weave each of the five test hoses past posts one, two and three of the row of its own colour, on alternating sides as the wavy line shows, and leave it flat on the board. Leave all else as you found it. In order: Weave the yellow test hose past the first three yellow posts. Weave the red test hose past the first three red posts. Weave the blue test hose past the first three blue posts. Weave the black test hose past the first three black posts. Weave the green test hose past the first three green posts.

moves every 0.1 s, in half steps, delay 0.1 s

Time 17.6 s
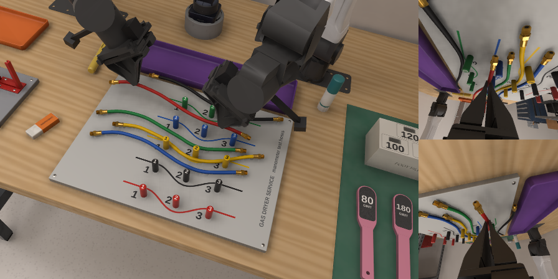C554 R479628376557580482531498595005 L519629353443581517464494407004

R505430461498508500500 L499436470498490500500
R507456436498514498500 L500462451500484498500
R514478413500520498500 L500482431502480498500
R514492392500524500500 L498492417502476500500
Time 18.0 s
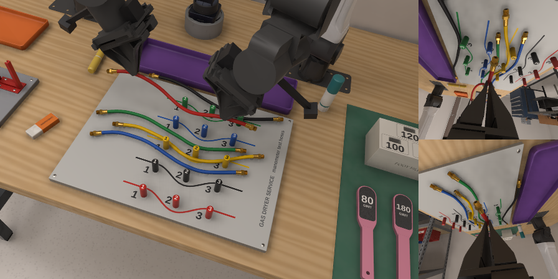C554 R480617367556580478538499593005 L519618345443581511471493404004

R515496384500526500500 L497494413502474500500
R512496382500526500500 L499494411500472498500
R512496380500526500500 L499494409500472498500
R511498383500526500500 L499498413502474498500
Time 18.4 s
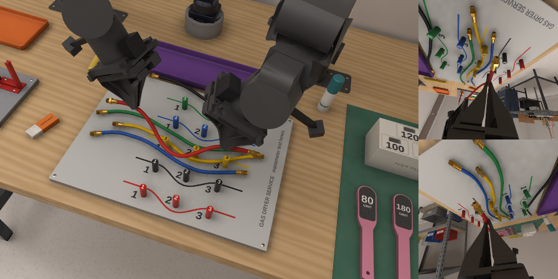C554 R483616345551580469554499584005 L519617327443582500489493401004

R510502393502524498500 L498504417502476500500
R510510413502520500500 L498510431502478500500
R508516438502516500500 L498514450502484500500
R506524475 L500528474502490500500
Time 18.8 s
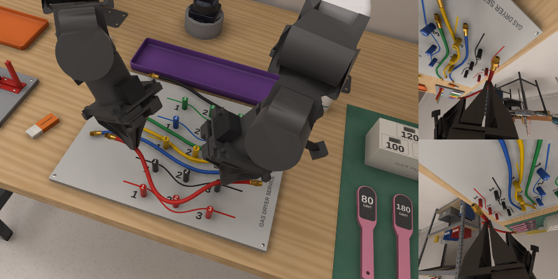C554 R485616325546580461566499575005 L519618312444582492505493400004

R513528504500504500500 L501544496
R511538518 L505552519
R512546524 L510554535
R507550517498498498500 L509546527
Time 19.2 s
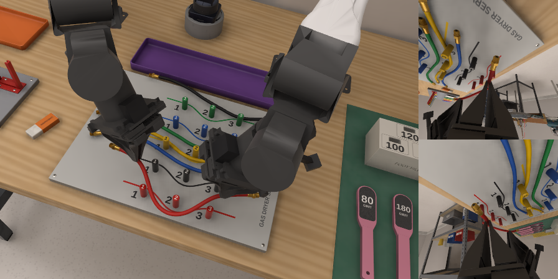C554 R487624326544581461568498573005 L519626312445583491508494400004

R499548504498494498500 L502538510500498502500
R485540496498480500500 L496528489500498502500
R471532495500470502500 L495524481502498502500
R461528495501468504500 L495524485504498501500
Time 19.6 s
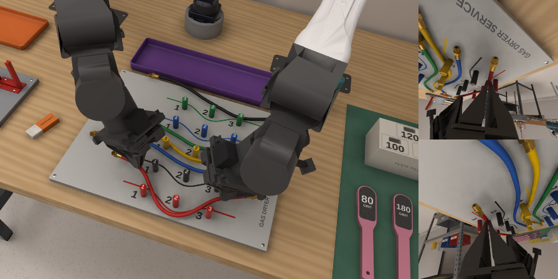C554 R484633328546581465562498578005 L520633313445583490509494401004

R463528496503472504500 L501522492
R478522500502480502500 L500516498504500501500
R490516500 L498510500
L496506501
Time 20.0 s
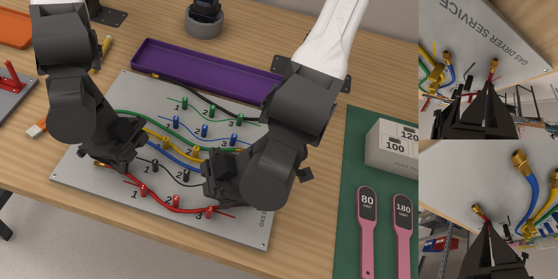C554 R478638327550583474548499588005 L520637312445583491510496401004

hold
hold
hold
hold
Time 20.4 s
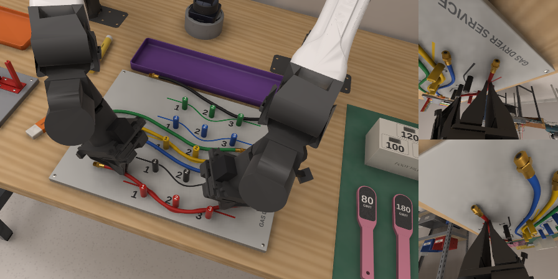C554 R478638327550583474548499588005 L520637312445583491510496401004

hold
hold
hold
R500504500500498500517 L498504500500500502521
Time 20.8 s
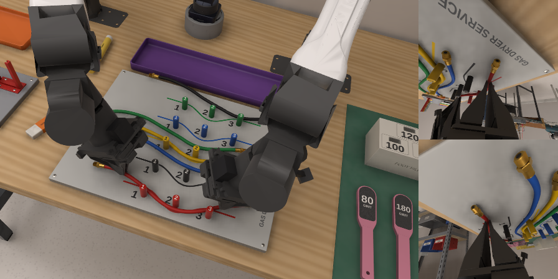C554 R478638327550583474548499588005 L520637312445583491510496401004

hold
R498504498500500500500
hold
hold
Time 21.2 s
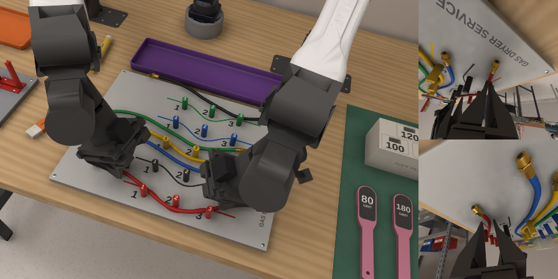C554 R478638327550583474548499588022 L520637312444583491510496401004

hold
R500504500
R500488500 L498486500
R496464499 L498464498
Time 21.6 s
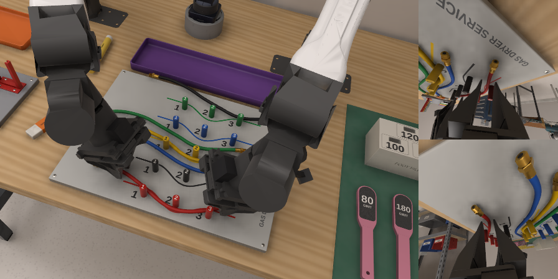C554 R478638327550583474548499588022 L520637312444583491510496401025

R500450510500498500500 L506450509500502502500
R505450532497496496500 L515448530499504504500
R504462558497494492500 L532462555497506507500
R510474582494490491500 L543482576495510509500
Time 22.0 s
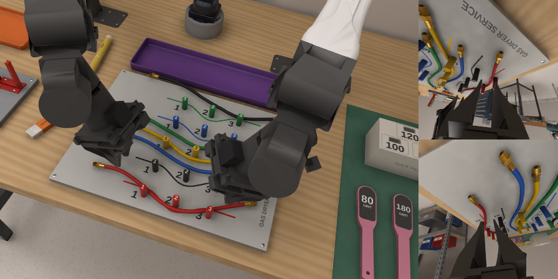C554 R478630331551582475546499589022 L522629315443582492508497400025

R516494584494488491500 L546506577495510509500
R520514572495488493500 L535522565497508509500
R518534546497492494500 L519534541499506506500
R513546518 L505542519
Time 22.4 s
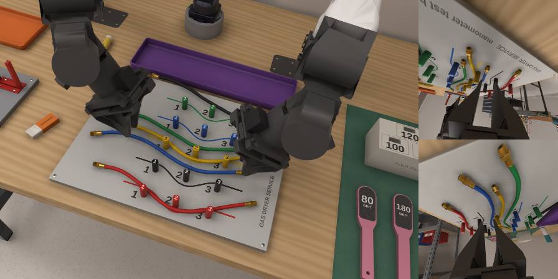C554 R481630346557579476540499592022 L530631329439579494503495400025

R510544500 L497540505
R508532497 L496532499
R504520499 L498520500
L498512502
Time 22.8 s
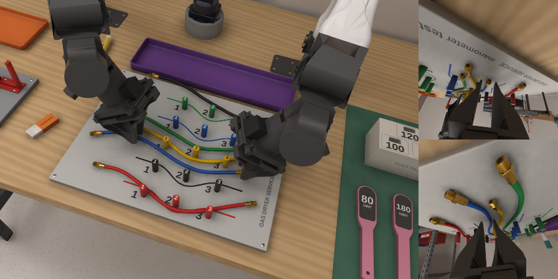C554 R483637346558578476539500592022 L530638330438578494502494400025

hold
hold
R501508504502500500478 L499508504502500500475
hold
hold
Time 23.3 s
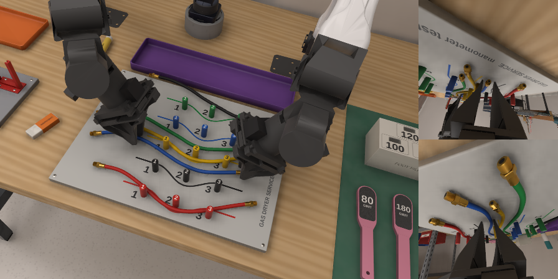C554 R483638346558578475539500592020 L530638330438578494502494400011

hold
hold
hold
R502480502 L500484502
R503450504 L502458502
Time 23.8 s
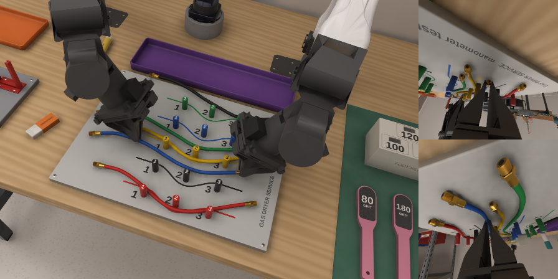C554 R483638346558578475539500592005 L530638330438578494502494400010

R501420504 L498426502
R505402505498500500500 L497410505496504499500
R515404518 L499412516495510497500
R526422532 L500432535497518494500
